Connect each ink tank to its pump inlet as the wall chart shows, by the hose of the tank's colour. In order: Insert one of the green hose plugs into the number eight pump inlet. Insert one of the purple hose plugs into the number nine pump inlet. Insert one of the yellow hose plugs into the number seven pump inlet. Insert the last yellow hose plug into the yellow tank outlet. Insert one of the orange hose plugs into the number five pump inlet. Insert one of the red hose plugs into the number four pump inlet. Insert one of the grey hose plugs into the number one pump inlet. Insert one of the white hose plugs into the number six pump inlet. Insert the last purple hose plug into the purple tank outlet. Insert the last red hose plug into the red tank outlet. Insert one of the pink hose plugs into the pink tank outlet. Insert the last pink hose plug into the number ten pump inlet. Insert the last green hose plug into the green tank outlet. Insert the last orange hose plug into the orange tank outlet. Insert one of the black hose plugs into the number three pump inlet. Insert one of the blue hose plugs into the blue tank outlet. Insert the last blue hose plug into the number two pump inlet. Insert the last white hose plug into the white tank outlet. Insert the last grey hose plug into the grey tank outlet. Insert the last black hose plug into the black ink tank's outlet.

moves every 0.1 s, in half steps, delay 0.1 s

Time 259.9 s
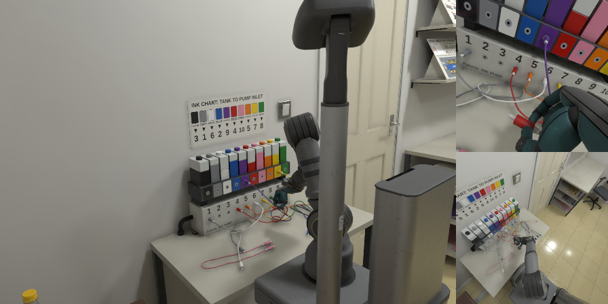C516 R537645557467593484473507596002t516528590i515547592m505537553e544553483

R499464537524578488500
R493464547526578498500e523492469
R488460559529576507500e462502487
R481462563527574518500e417512498
R476464570523572527500e399522507
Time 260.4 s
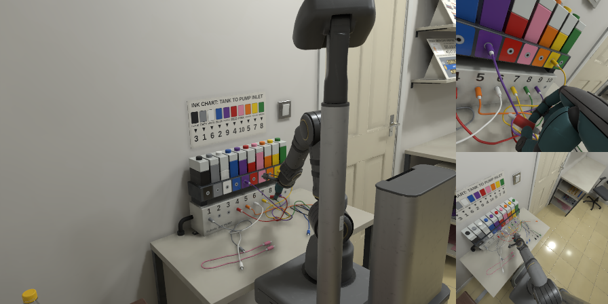C516 R536638567471593520533490594002t516528590i515547592m505537553e554548472

R471472573519568534500
R464478579514562538500
R460484580511554536500
R459492576506542532500
R461500565503526520500
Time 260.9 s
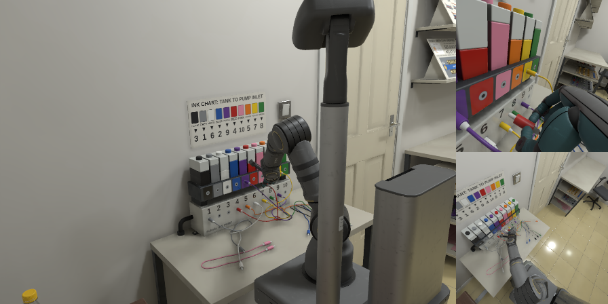C516 R529632585464581547576495565002t516528590i515547592m505537553e536554477

R469502549500514510500
R482502527501506504500
hold
hold
hold
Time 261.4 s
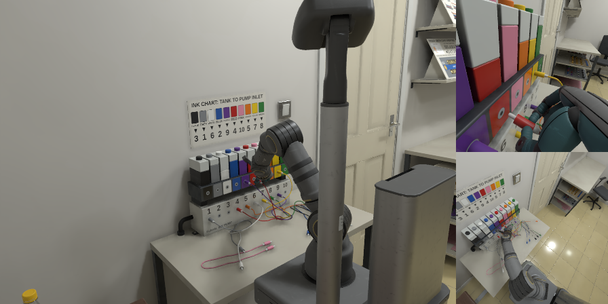C516 R524632593464578551582500558002t516528590i515547592m505537553e533558485

R500498502493498496500
R501496504485498489500
R500496506480498486500
R500496506480498484500t501520487i505479484
R499496504478498485500
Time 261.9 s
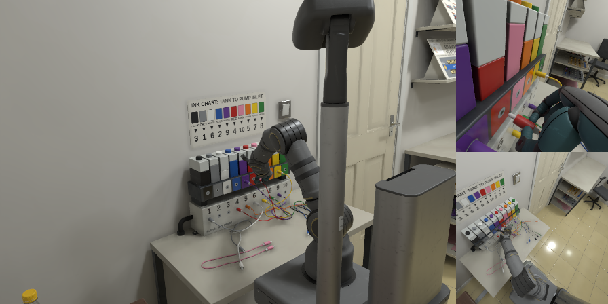C516 R524632593468584544581500559002t516528590i515547592m505537553e536557488

R499496504478498485500
R496498507
R493500512493498496500
R493498512
R493498512
